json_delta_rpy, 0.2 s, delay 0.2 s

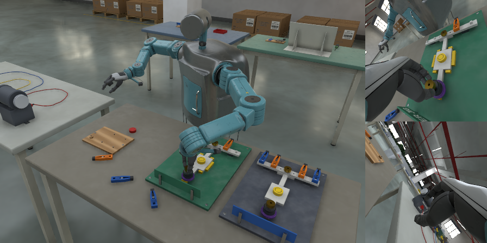R 536 -292 106, 70 -8 -71, 68 37 63, 29, tips 15 17 124, 15 77 125, 6 44 74. L 430 477 75, 0 0 -100, 30 96 0, 22, tips 14 -28 124, 24 -66 125, 6 -65 125. Base. Camera 834 1166 748, -41 -76 -51, -88 47 2

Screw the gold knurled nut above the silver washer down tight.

{"left": {"position": {"x": -0.3, "y": 0.3, "z": 0.1}, "rotation": {"roll": 0.1, "pitch": 0.1, "yaw": 23.2}, "grip": 0.33, "thumb": {"thumb_x": 0.3, "thumb_y": 3.5, "thumb_z": 0.0}, "index": {"index_x": 0.0, "index_y": -3.1, "index_z": 0.0}, "middle": {"middle_x": 0.0, "middle_y": -4.9, "middle_z": 0.2}}}
